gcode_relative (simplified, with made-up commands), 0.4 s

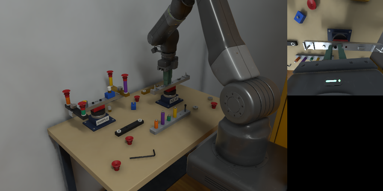R 538 -210 920, 0 0 -100, 12 -99 0, 19. Base. Camera -165 622 1380, 65 -62 -44, -70 -72 -2

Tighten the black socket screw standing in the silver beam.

G91 G1 X-0.1 Y-0.1 Z0.7 A0.1 B0.2 C46.5 S18.6
